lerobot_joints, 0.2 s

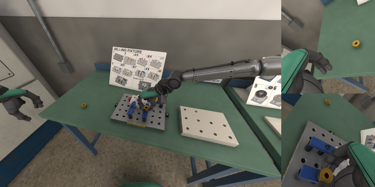R joints 121 41 -127 112 103 -29 -1, 456 -42 88, -1 0 -100, 46 89 -1, 23, tips 16 27 124, 25 64 126, 5 66 125, -10 41 57, -21 40 52. L joints 135 115 -114 132 68 -77 30, 377 421 171, 0 0 -100, -98 -18 0, 50, tips 15 -15 125, 23 -79 126, 6 -79 125, -10 -40 66, -21 -39 60. Torso joints 269. Base. Head -2 35. Camera 129 -2 471, 75 -2 -66, -3 -100 0
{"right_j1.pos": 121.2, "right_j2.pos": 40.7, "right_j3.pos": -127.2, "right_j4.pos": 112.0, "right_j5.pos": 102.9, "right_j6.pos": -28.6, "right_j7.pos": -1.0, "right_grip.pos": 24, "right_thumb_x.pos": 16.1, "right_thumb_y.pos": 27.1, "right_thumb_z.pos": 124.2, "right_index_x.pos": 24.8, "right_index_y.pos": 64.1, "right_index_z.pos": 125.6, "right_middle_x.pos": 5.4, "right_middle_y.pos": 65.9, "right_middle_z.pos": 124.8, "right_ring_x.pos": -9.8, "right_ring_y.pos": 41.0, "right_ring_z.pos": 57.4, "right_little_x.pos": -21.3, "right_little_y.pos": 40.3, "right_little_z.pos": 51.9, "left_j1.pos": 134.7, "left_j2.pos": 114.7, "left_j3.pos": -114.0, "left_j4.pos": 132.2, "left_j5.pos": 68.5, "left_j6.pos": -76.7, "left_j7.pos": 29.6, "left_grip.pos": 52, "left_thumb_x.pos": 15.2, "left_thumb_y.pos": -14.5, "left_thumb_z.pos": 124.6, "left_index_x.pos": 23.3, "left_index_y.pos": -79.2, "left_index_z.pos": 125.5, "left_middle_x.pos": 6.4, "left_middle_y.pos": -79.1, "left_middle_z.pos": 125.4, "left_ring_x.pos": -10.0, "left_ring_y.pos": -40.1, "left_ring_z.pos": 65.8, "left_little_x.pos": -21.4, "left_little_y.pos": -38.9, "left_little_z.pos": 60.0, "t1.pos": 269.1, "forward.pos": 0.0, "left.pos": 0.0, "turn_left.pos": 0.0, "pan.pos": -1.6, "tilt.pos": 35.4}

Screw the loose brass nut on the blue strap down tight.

{"right_j1.pos": 125.7, "right_j2.pos": 38.2, "right_j3.pos": -131.7, "right_j4.pos": 116.3, "right_j5.pos": 81.5, "right_j6.pos": -27.7, "right_j7.pos": 33.9, "right_grip.pos": 9, "right_thumb_x.pos": 17.9, "right_thumb_y.pos": 54.5, "right_thumb_z.pos": 115.0, "right_index_x.pos": 21.7, "right_index_y.pos": 48.8, "right_index_z.pos": 120.5, "right_middle_x.pos": 5.3, "right_middle_y.pos": 53.3, "right_middle_z.pos": 120.0, "right_ring_x.pos": -10.4, "right_ring_y.pos": 41.4, "right_ring_z.pos": 56.9, "right_little_x.pos": -21.1, "right_little_y.pos": 40.8, "right_little_z.pos": 51.5, "left_j1.pos": 134.7, "left_j2.pos": 114.5, "left_j3.pos": -114.1, "left_j4.pos": 132.2, "left_j5.pos": 68.3, "left_j6.pos": -76.6, "left_j7.pos": 29.8, "left_grip.pos": 52, "left_thumb_x.pos": 15.3, "left_thumb_y.pos": -14.4, "left_thumb_z.pos": 124.5, "left_index_x.pos": 23.3, "left_index_y.pos": -79.4, "left_index_z.pos": 125.6, "left_middle_x.pos": 6.3, "left_middle_y.pos": -79.9, "left_middle_z.pos": 125.8, "left_ring_x.pos": -10.0, "left_ring_y.pos": -40.2, "left_ring_z.pos": 65.9, "left_little_x.pos": -21.2, "left_little_y.pos": -38.9, "left_little_z.pos": 60.0, "t1.pos": 269.8, "forward.pos": 0.1, "left.pos": -0.1, "turn_left.pos": 0.0, "pan.pos": -1.6, "tilt.pos": 35.5}
